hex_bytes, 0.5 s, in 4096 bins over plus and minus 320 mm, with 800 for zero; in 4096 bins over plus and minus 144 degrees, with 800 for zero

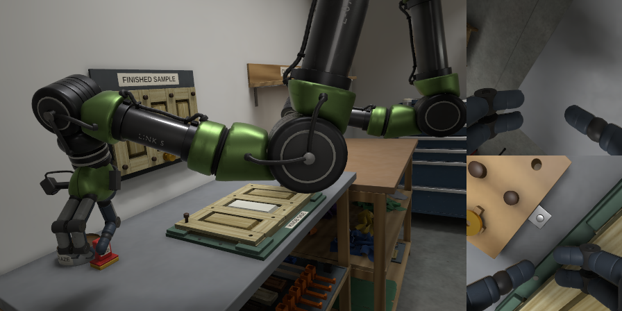R 157 278 977, -1 100 5, 20 5 -98, 16, tips 0 -17 129, 12 16 131, -12 16 130. L -241 227 449, -3 93 -38, 8 38 92, 36, tips 0 27 129, 12 -26 130, -12 -26 131. Base. Camera 320, -2 19 98, 100 9 0

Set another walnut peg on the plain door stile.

9077848BF802800800DE6800800800800800800800800800800800800800800800B6B800800800800800800800800800800800800
